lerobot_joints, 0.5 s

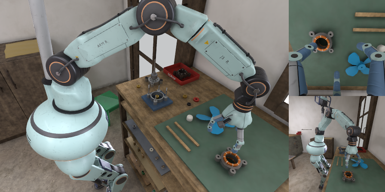R joints 46 46 73 7 55 -110, 412 -443 114, 0 0 -100, 49 87 0, 114, tips 0 -65 147, 56 32 147, -56 32 147. Torso joints 282. Base. Camera -101 -642 666, 42 65 -63, 85 -53 1
{"j1.pos": 46.1, "j2.pos": 46.3, "j3.pos": 73.4, "j4.pos": 6.6, "j5.pos": 55.4, "j6.pos": -110.0, "grip.pos": 80, "thumb_x.pos": 0.0, "thumb_y.pos": -64.8, "thumb_z.pos": 147.0, "index_x.pos": 56.4, "index_y.pos": 32.2, "index_z.pos": 146.7, "middle_x.pos": -56.3, "middle_y.pos": 32.4, "middle_z.pos": 146.9, "t1.pos": 282.2, "forward.pos": 0.0, "left.pos": 0.0, "turn_left.pos": 0.0}

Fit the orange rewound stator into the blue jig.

{"j1.pos": 51.2, "j2.pos": 53.1, "j3.pos": 65.3, "j4.pos": 6.7, "j5.pos": 57.0, "j6.pos": -114.9, "grip.pos": 80, "thumb_x.pos": 0.0, "thumb_y.pos": -64.9, "thumb_z.pos": 147.0, "index_x.pos": 57.1, "index_y.pos": 32.8, "index_z.pos": 146.5, "middle_x.pos": -56.2, "middle_y.pos": 32.4, "middle_z.pos": 146.9, "t1.pos": 282.2, "forward.pos": 0.0, "left.pos": 0.0, "turn_left.pos": 0.0}
